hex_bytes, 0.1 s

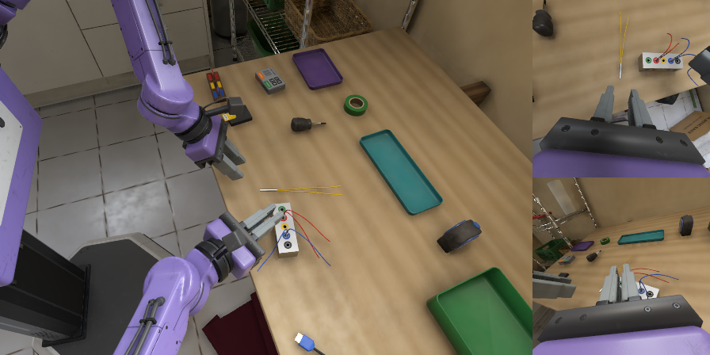R 26 559 270, 69 24 69, 68 10 -72, 9. L -47 586 393, 53 85 -8, -7 -5 -100, 28. Camera 676, 2 85 53, 100 -3 0

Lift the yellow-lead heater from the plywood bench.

86180F7E87C38108C7B828148108818467B37BBB49
